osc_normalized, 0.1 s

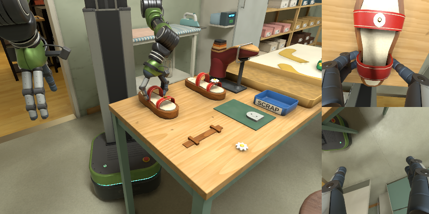R 663 -164 212, 0 0 -100, 100 0 0, 126, tips 0 -75 146, 12 74 147, -12 74 147. L 392 162 55, 0 0 -100, 43 -90 0, 64, tips 0 39 144, 12 -42 146, -12 -42 146. Base. Camera 1189 25 455, -85 17 -50, 21 98 -1

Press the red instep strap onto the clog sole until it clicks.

[0.000, 0.000, 0.000, 0.000, 0.000, 0.000, -1.00, 0.000, 0.000, 0.000, 0.000, 0.000, 0.000, 0.000, 0.000, 0.000, -0.003, 0.002, 0.001, 0.000, 0.000, 0.000, 0.21, 0.000, 0.000, 0.000, 0.000, 0.000, 0.000, 0.000, 0.000, 0.000, 0.000, 0.000, 0.000]
